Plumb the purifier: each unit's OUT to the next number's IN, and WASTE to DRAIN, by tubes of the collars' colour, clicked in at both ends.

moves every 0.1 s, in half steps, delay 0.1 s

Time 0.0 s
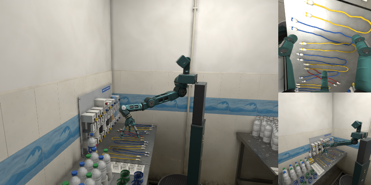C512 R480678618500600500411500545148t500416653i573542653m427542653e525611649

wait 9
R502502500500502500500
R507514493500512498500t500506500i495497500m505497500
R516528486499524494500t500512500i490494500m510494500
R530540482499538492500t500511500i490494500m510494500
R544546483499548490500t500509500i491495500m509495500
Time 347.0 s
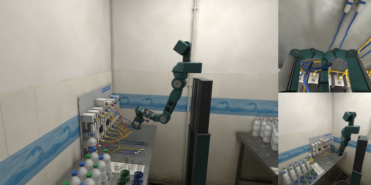C512 R494689674473596505451491413001t500491637i506504637m492505637e558641623

Rt500502498i497498497m503498498
Rt500504497i495497496m504498496
R503500496i494497496m505497496
R516498496500498500500m505497497
R533496494
R543496495
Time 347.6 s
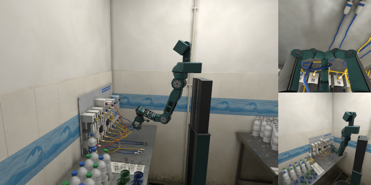C512 R497688673473596505452491413000t500492638i506504638m493504637e561641622

R545496494m504498497
R543496495t500506496i491495494m507496495
R542496493t500509494i488493491m510494492
R543496495
R545496494
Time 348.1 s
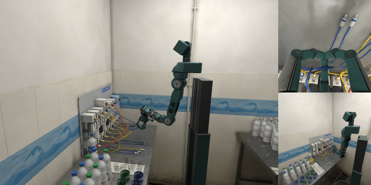C512 R507687673473596505452491413000t500492638i506504638m493504637e569644619

R547496490
R547494490
R535496490
hold
hold
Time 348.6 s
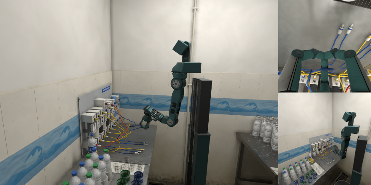C512 R514686672473596505452491413000t500493637i505503638m492504637e574645616

hold
hold
hold
hold
hold
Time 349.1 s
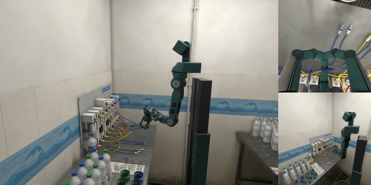C512 R514686672473596504452491413000t500493637i505503638m492504637e574645616

hold
R514498492
R519496492
R523496492
R526496493501498502500
R526496493
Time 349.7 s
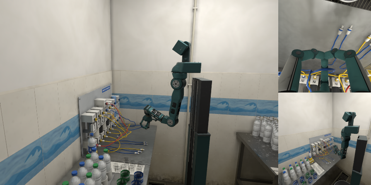C512 R515686673473596504452491413000t500493637i505503638m492505638e575645616

R527496492
R529494491
R529494491503498501500
R531496490
R533496489
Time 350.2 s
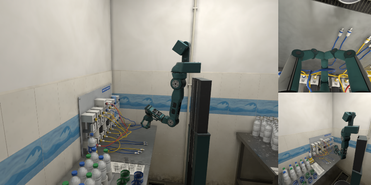C512 R518685673474596505453492412000t500493637i505503638m490506639e576645615

R503496494501500502500m514492490
hold
R507496492
hold
hold
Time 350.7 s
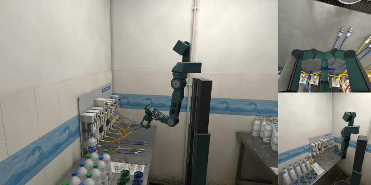C512 R517685674474596505453492412000t500493637i505503638m491505638e575645616

hold
hold
R503484496
R491470500499502503500
R482462505
